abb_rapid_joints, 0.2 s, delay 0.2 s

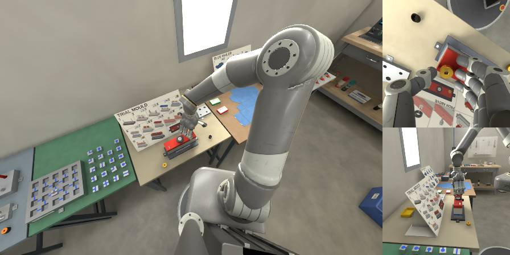R joints 3 30 43 125 -46 43 -102, 416 244 142, 0 0 -100, -91 40 0, 37, tips 0 -31 176, 30 29 178, 0 29 178, -30 29 178. Torso joints 866. Base. Camera 8 168 860, 51 9 -85, 17 -99 0
MoveAbsJ [3.5,30.4,43.4,124.8,-46.3,43.2,-102.3], vmax, fine, tool0;
g_MoveTo 37.1;
Set_thumb [0.0,-31.5,175.9];
Set_index [30.3,28.8,178.0];
Set_middle [0.0,29.0,177.7];
Set_ring [-30.3,28.9,177.7];
Set_torso [865.9];
Set_base [0.0,0.0,0.0];

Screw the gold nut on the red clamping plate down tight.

MoveAbsJ [12.6,36.7,55.2,124.6,-59.9,49.7,-143.1], vmax, fine, tool0;
g_MoveTo 23.9;
Set_thumb [0.0,-22.9,175.8];
Set_index [30.3,21.3,178.0];
Set_middle [0.0,25.0,177.9];
Set_ring [-30.3,21.9,177.7];
